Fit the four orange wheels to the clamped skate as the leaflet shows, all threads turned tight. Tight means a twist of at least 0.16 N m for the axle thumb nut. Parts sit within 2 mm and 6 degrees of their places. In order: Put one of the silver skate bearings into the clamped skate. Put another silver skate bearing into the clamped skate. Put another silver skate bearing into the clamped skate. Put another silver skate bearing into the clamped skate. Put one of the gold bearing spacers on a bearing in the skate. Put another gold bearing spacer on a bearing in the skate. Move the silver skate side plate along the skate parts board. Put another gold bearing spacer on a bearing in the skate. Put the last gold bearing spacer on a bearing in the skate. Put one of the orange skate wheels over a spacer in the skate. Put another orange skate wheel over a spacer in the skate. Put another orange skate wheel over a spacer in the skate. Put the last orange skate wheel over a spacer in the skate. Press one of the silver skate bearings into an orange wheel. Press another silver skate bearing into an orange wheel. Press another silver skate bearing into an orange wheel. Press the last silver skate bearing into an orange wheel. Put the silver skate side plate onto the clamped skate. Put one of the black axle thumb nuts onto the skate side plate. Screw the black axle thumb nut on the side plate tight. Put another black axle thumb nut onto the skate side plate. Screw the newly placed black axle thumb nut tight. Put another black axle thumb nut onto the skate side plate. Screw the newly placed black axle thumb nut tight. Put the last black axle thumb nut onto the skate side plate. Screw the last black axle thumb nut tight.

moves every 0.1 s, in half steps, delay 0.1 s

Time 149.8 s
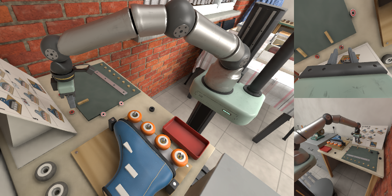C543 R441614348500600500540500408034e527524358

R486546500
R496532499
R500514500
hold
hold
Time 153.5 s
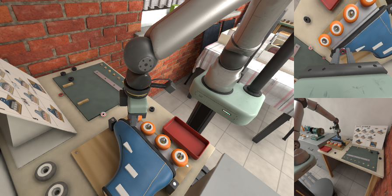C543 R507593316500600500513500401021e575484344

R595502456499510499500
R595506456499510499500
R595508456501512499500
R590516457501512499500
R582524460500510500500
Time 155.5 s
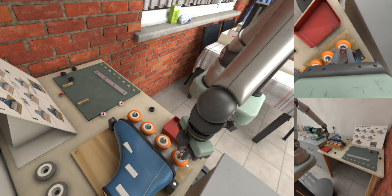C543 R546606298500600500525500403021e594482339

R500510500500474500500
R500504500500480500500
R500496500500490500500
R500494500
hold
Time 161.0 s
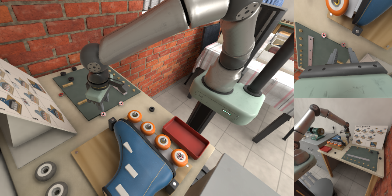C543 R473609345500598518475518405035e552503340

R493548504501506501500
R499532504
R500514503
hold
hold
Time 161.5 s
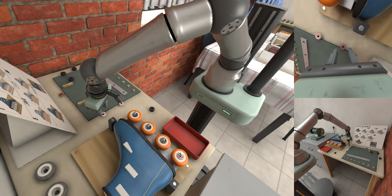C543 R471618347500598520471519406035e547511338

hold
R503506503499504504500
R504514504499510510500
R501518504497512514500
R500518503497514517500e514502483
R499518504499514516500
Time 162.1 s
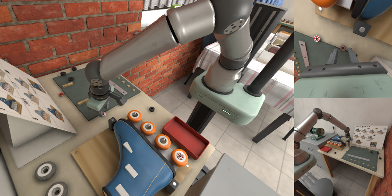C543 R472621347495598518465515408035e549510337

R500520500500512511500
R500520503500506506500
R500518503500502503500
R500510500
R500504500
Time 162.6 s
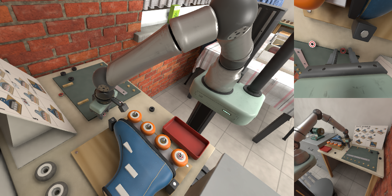C543 R472626348487597519456511411035e550512334

hold
R500500500500500500466
hold
hold
hold
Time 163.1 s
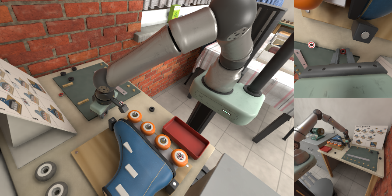C543 R472626348487597519456511411021e550513334

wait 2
R500484500
R501464499499500499500
R507436496496498496500
R513416493494496492500
R525406486493496487500
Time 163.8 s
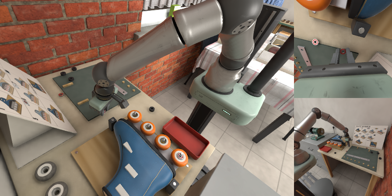C543 R472619348488598517456510411021e552508336

R538410476490496484500
R552418467490496484500
R564426462490496484500
R573438455490496484500
R581450453490496484500
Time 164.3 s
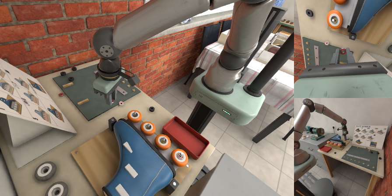C543 R484595341500600508461508408021e563492343

R586460450490494484500
R589470448490494484500
R589484445490496484500
R592496445491496483500e535482501
R590508446491496483500e530490496
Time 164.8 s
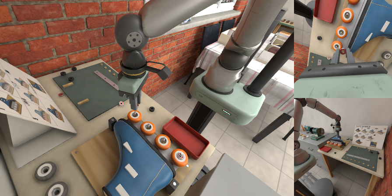C543 R508585326514599499466504406021e575482348

R586522448490496484500
R578540453490496484500
R566554462492496486500
R544560473494496489500
R523556486496498493500
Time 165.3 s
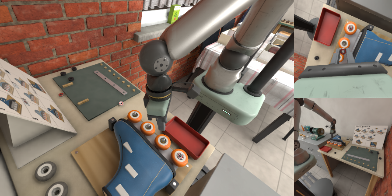C543 R530593313528596492471501404021e579481346

R508544494
R503528500499500499500
R501514501
hold
hold
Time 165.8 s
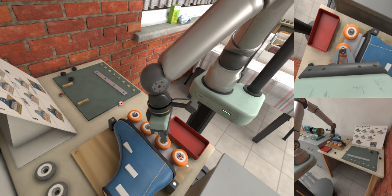C543 R533603311532594490472500404021e575486342

hold
R500504500500488500500
R500510500500478500500
R500510500500474500500
R500508500500472500500
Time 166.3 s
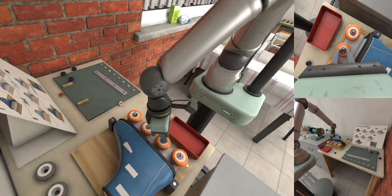C543 R533605312533594494482500402021e575487341

R500508500500470500500
R500508500500470500500
R500510500500472500500
R501508501500474500500
R503500500500480500500
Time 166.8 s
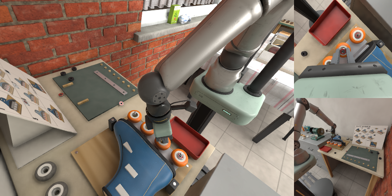C543 R533606312533594503509500400021e573489339

R503494500500490500500
R503492500500496500500
hold
hold
R500500500500500500500
hold
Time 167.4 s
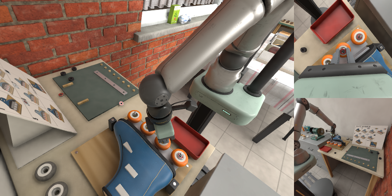C543 R533606312532595505516500401021e574489339

hold
hold
R501500501500500500510
R501500501500500500509
hold
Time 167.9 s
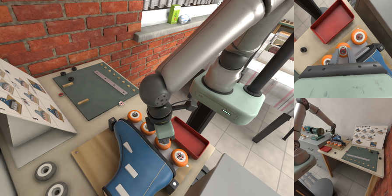C543 R533606312532595505516500401031e574489339

hold
R499498499499500504500
R499490499497500514500
R500486500496500524500
R499490499496500530500
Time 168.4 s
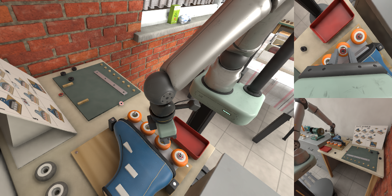C543 R533604312525597504516500401030e576487340

R497494500496500530500
R497496500494500528500
R500498500496500524500
R499500499499500513500
hold
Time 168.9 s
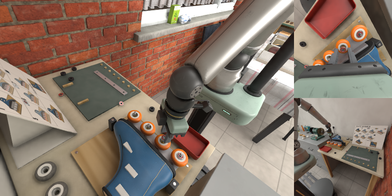C543 R533603312501600500517500401030e586480344

hold
R501500501500500500483
hold
hold
hold
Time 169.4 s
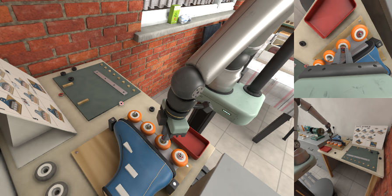C543 R533603312500600500517500401013e587480344

R500504500
R500514500
R500524500
R500530500
R499540499
R500546500
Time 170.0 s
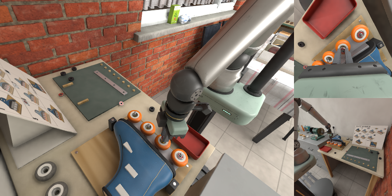C543 R533606312500600499517499401013e586481343

R500542500
hold
R500522500
hold
hold
R500504500
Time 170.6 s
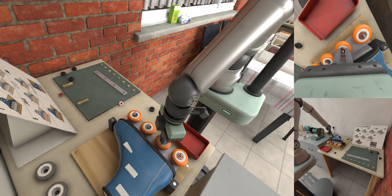C543 R533610312500600500517500401013e584483341

R500486500
R494460506500504503500
R486440517500508503500
R469450537500516506500
R452468557499526510500
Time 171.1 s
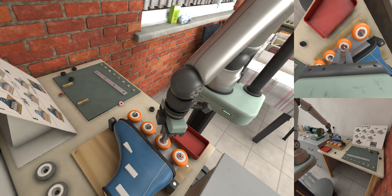C543 R531602313499600500514500401013e587479345

R446484565500532511500
R443494568500534511522
R443502568501534513500
R445504569501534513500
R445508569503532511500
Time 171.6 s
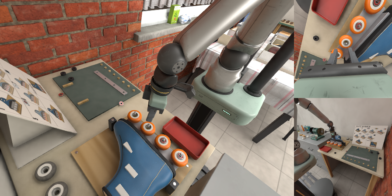C543 R517598331489599501485500401035e586477350

R445512569504532510500e479518482
R445516569506534511500
R448520567506534511500
R448524567506532511500
R449530565506532511500
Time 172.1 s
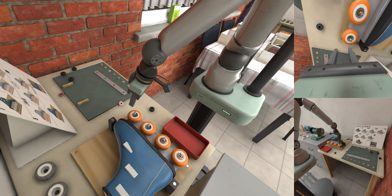C543 R502601350481598510455500411035e579482346

R453536561507532510500
R460542554506530508500
R470546541506522508500
R482546527504516504500
R490538513503510503500
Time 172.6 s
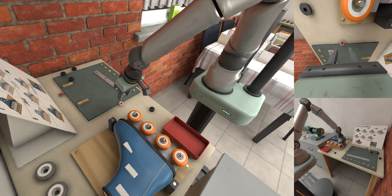C543 R490612365477595521432500427035e567492339

R496528504
R500514500
hold
hold
hold
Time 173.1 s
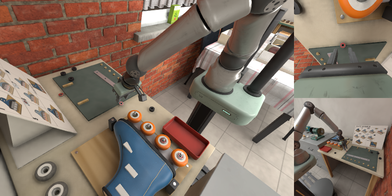C543 R489618367477594523429500430035e563497337

R500504500500496497500
R501508499500490494500
R501510499499482490500
R503512497499478487500
R501512499500476486500
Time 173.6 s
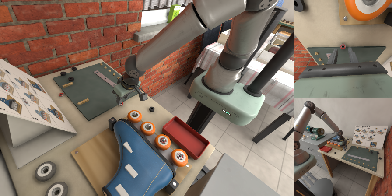C543 R489620367480596521436503423035e561496339

R501512499500476486500
R500510500501478487500
R503510500501482490500
R503512500501486493500
R501512501501490493500
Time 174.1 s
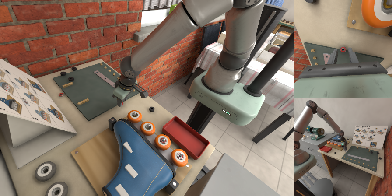C543 R490623366487597518453510412035e556497344

R501514501
R500514500
R500510500
hold
hold
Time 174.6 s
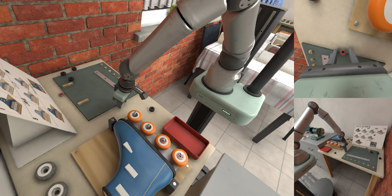C543 R490626366488598519456512411035e553499344

R500500500500498500466
hold
hold
hold
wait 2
R500484500
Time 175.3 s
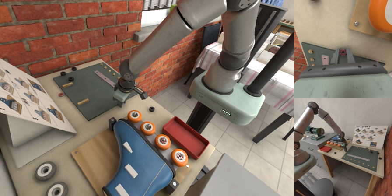C543 R490626366488598518457512410021e553499344

R501464499499500499500
R510440490494498494500
R517422477490496487500
R531420458486496480500
R542430441484494476500
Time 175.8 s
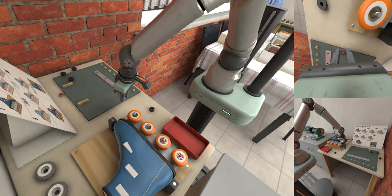C543 R493612363494599513459509409021e559491349

R551444429483492475500
R555454422483492475500
R561466417484494473500
R562476415486494475500e513496493
R561488417486494475500e507502487
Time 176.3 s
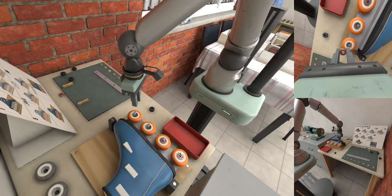C543 R508598342517598498467504406021e566483353

R556498421486494477500e499508487
R545510435489496483500
R535520453493496487500
R520526475496498493500
R506524492
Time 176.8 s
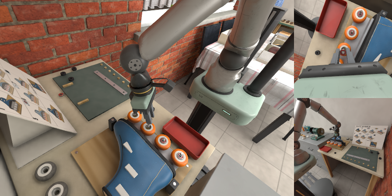C543 R520600325534594491472500404021e567485350

R500514500
hold
hold
hold
R500504500500488500500
R501510501500478500500
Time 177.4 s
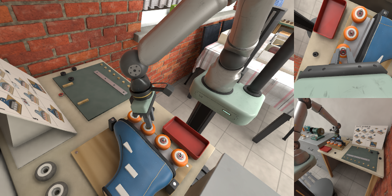C543 R521603325534594490472500404021e565487349

R500512503500474500500
R500508503500472500500
R500506500500470500500
R500508500500470500500
R501510501500472500500
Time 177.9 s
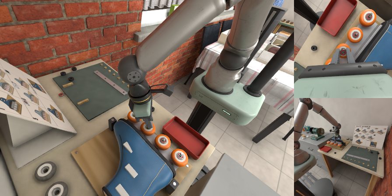C543 R520605325535594498496500400021e564489347

R501510501500474500500
R501502501500480500500
R501496499500490500500
R501494499
hold
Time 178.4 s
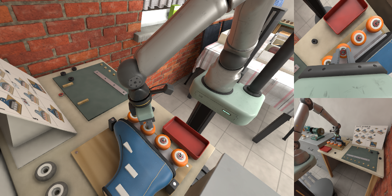C543 R520605325535594506516500401021e563490346

hold
R500500500500500500500
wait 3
R500500500500500500510
R500500500500500500509
hold
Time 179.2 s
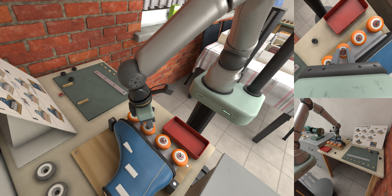C543 R520605325535594506516500401031e563490346

hold
R500498500499500504500
R499494499497500517500
R499490499496500527500
R499492499496500530500
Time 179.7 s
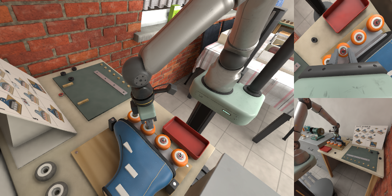C543 R520604325527596504516500401030e566488347

R494496500494500531500
R494498500494500531500
R497498500496500527500
R499500499
hold
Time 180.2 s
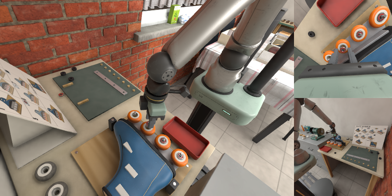C543 R519603325501600500516500401030e577480350

R497500500500500500500
R500500500500500500483
hold
hold
hold
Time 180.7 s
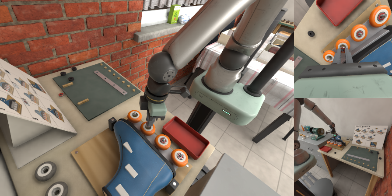C543 R519603325501600500516500401013e577480350

R500504500
R500514500
R500524500
R500530500
R500538500
R500540500
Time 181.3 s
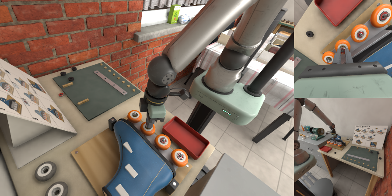C543 R519606325500600500516500401013e575481349

R500534500
hold
hold
R500504500
R499486501
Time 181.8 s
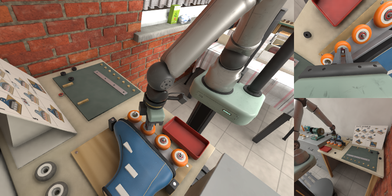C543 R519610325500600500516500401013e574483348

R490456504499498501500
R477432511500498503500
R449440526499494504500
R422460535500490506500
R407476543499490507500
